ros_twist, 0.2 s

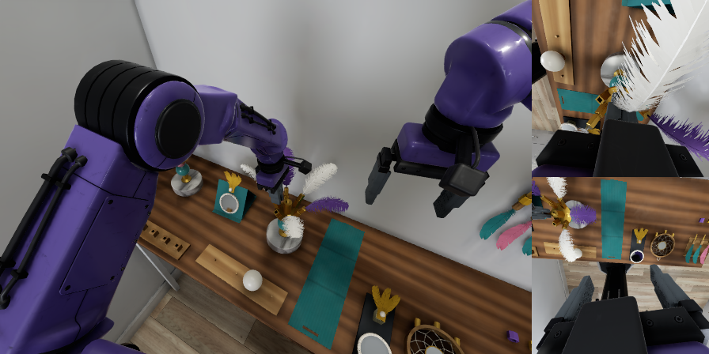R 401 -138 447, 0 0 -100, 0 -100 0, 94. L 547 91 199, -4 -15 -99, 97 -25 0, 5. Base. Camera 127 20 740, 66 17 -73, 24 -97 0

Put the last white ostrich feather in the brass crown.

right_twist: {linear: {x: 0.000, y: 0.000, z: 0.000}, angular: {x: 0.00, y: 0.00, z: 0.00}}
right_gripper: {position: 0.094}
left_twist: {linear: {x: 0.000, y: 0.000, z: 0.000}, angular: {x: 0.00, y: 0.01, z: 0.00}}
left_gripper: {position: 0.020}
cmd_vel: {linear: {x: 0.000, y: 0.000}, angular: {z: 0.00}}
